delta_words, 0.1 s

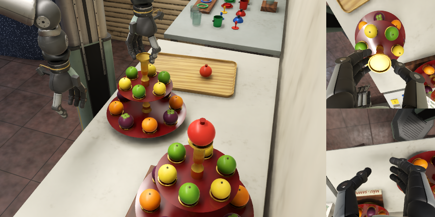R -298 600 744, 0 100 1, 37 -1 93, 44, tips 0 -31 145, 23 29 146, 0 30 146, -23 29 146. L -63 503 904, 0 100 -1, 73 0 -68, 48, tips 0 32 145, 23 -29 146, 0 -34 147, -23 -29 146. Base. Camera 1585, 0 63 78, 100 0 0

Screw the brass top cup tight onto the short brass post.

R right 0 tipaway 0 open 1t500500500i500500500m500500500r500500500 L up 1 cw 11 close 17t500482496i500507499m500513498r500509499 B500500500
